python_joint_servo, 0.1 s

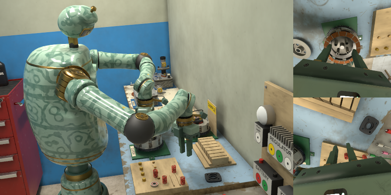R joints 69 50 -73 107 108 -110 60, 452 -247 923, 0 0 -100, 49 -87 0, 27. L joints 90 6 -100 108 111 -99 112, 332 -40 940, 0 0 -100, -38 -93 0, 64. Torso joints 353. Base. Camera 186 -1340 1519, 11 94 -31, 99 -14 -7
right.servo_j([1.199, 0.877, -1.275, 1.866, 1.877, -1.917, 1.047])
right.gripper.move(0.027)
left.servo_j([1.562, 0.097, -1.740, 1.882, 1.930, -1.727, 1.949])
left.gripper.move(0.064)
torso.move(0.353)
base.move(0.000, 0.000, 0.000)

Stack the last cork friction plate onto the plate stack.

right.servo_j([1.185, 0.877, -1.271, 1.862, 1.858, -1.902, 1.031])
left.gripper.move(0.067)
